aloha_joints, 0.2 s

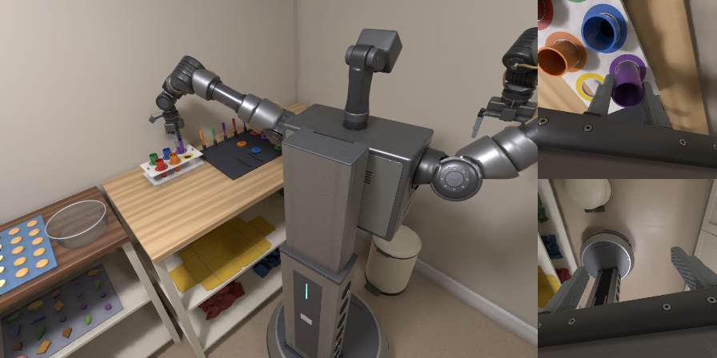R joints -31 140 54 119 -75 40 160, 427 -310 272, 0 0 -100, 0 -100 0, 110. L joints 31 123 -88 69 -48 44 5, 10 843 111, 0 0 -100, 76 65 0, 35. Torso joints 686. Base. Camera -635 -289 754, 60 54 -59, 63 -77 -7
[0.540, 2.151, -1.536, 1.207, -0.836, 0.760, 0.082, 0.32, -0.546, 2.448, 0.945, 2.069, -1.317, 0.699, 2.790, 1.00, 0.686, 0.000, 0.000, 0.000]

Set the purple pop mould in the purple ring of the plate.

[0.583, 2.126, -1.573, 1.213, -0.819, 0.721, 0.094, 0.26, -0.546, 2.447, 0.944, 2.069, -1.317, 0.699, 2.789, 1.00, 0.686, 0.000, 0.000, 0.000]
